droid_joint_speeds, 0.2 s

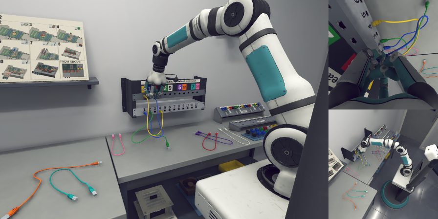R joints -10 25 80 -1 57 -93, 712 117 1119, 30 4 -95, -24 97 -4, 5, tips 0 -4 141, -14 5 115, 5 10 139, -8 15 142, 20 7 90. Torso joints 654. Base. Camera -142 447 1308, 87 -40 -27, -41 -91 2

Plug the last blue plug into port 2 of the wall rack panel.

[0.02, 0.06, -0.09, 0.05, 0.05, -0.03, 1.00, 0.000, 0.000, 0.000, 0.000, 0.000, 0.000, 0.000, 0.000, 0.000, 0.000, 0.000, 0.000, 0.000, 0.000, 0.000, 0.000, 0.000, 0.000, 0.00]
